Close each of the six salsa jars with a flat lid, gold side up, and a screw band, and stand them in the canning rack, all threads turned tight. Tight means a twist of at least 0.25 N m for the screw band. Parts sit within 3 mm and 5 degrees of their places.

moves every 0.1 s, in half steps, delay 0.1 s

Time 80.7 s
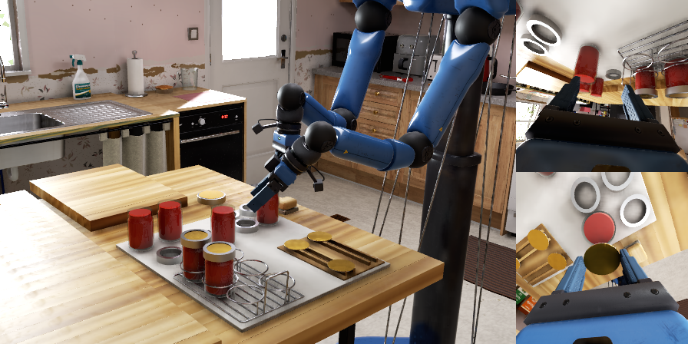C518 R523634660494599491466507594064e569607725 L501630605432573506490500400077e607605642

R484500495503500498500
R475502493506498495500
R469504491508498494500
R465504489509500496500
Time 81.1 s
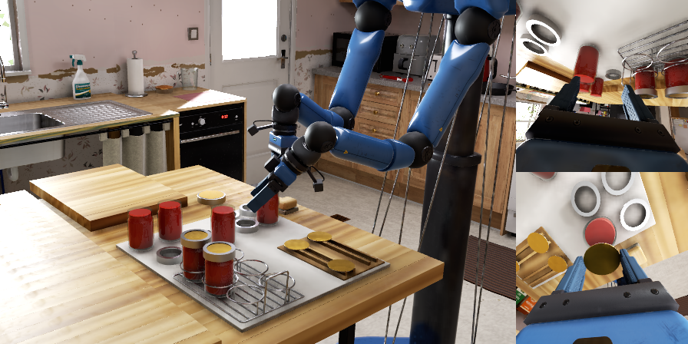C518 R518634659497600494465504594064e565603721 L501630605432573506490500400077e607605642

R467506489508500497500
R477512492505500496500
R486516495503500498500
R494514499502500499500
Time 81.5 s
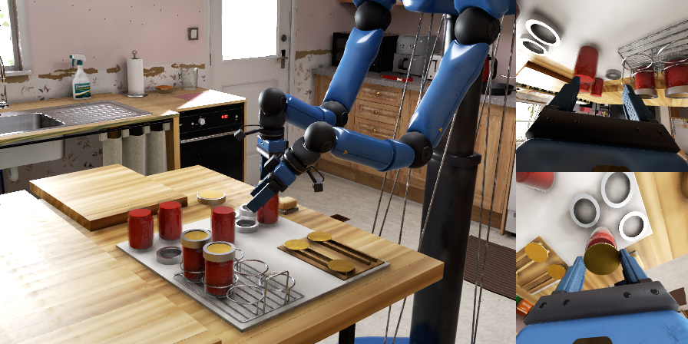C518 R512636657500600499465500594064e561600717 L501631605432573506490500400077e607605642

R498510501
R501506502
R500504500500500500510
hold
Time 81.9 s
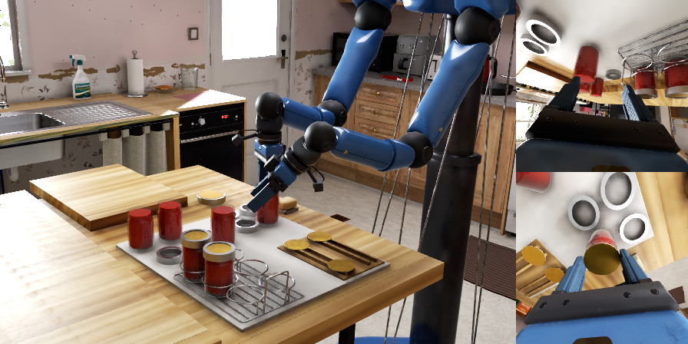C518 R512639656500600500465500594064e560599717 L501630605432573506490500400077e607605642

hold
hold
hold
hold
